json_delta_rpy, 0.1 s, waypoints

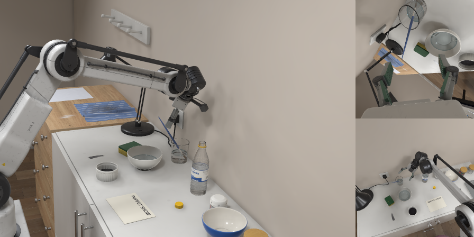R 767 254 241, -3 61 -79, -57 -66 -49, 100. Camera -18 -1390 925, 41 84 -36, 91 -42 6

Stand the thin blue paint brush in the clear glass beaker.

{"done": true}
